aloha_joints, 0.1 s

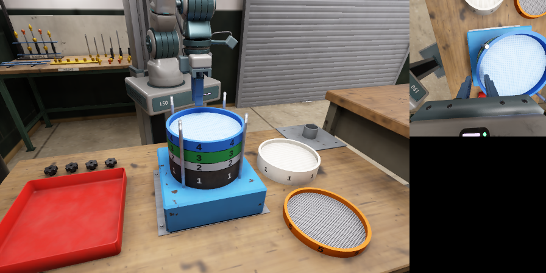R joints 5 15 -8 122 3 43 -85, 451 -84 249, 0 -1 -100, 94 -33 0, 30. Torso joints 546. Base. Camera 943 -386 461, -72 48 -50, 55 83 1
[0.081, 0.264, -0.142, 2.134, 0.044, 0.746, -1.485, 0.27, 0.546, 0.000, 0.000, 0.000]

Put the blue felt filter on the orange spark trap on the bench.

[0.082, 0.274, -0.141, 2.137, 0.046, 0.733, -1.486, 0.27, 0.546, 0.000, 0.000, 0.000]
